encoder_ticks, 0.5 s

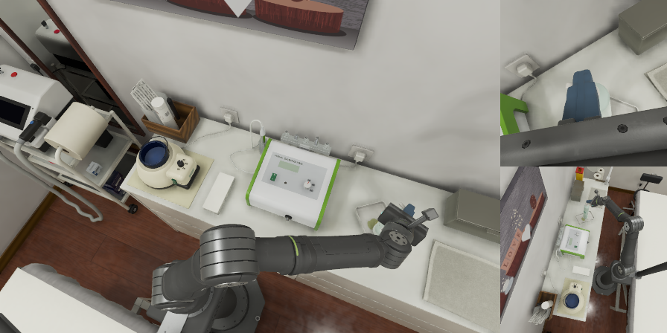R joints 61 36 77 64 37 97, 476 -570 278, 78 -29 -55, -35 -94 0, 0. Camera 77 -305 1114, 39 24 -89, 38 -92 -9
2741,2455,2922,2772,2472,3146,0

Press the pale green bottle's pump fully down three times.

2741,2483,2944,2833,2452,3071,0
